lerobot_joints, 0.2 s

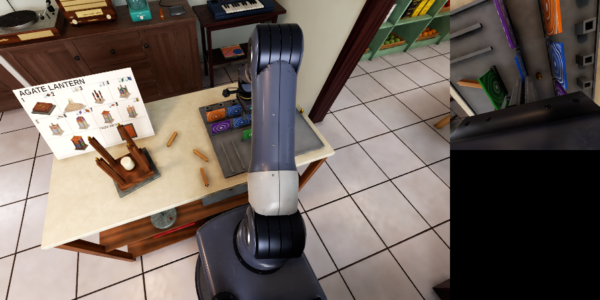R joints 17 55 72 0 53 -107, 568 -157 82, 0 0 -100, 100 0 0, 4. Torso joints 535. Base. Camera 8 130 757, 52 -18 -84, -33 -94 0
{"j1.pos": 17.3, "j2.pos": 55.0, "j3.pos": 72.3, "j4.pos": 0.1, "j5.pos": 52.6, "j6.pos": -107.2, "grip.pos": 4, "t1.pos": 534.7, "forward.pos": 0.0, "left.pos": 0.0, "turn_left.pos": 0.0}

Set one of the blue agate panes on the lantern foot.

{"j1.pos": 17.3, "j2.pos": 53.8, "j3.pos": 72.1, "j4.pos": 0.1, "j5.pos": 53.9, "j6.pos": -107.1, "grip.pos": 0, "t1.pos": 534.8, "forward.pos": 0.0, "left.pos": 0.1, "turn_left.pos": 0.0}
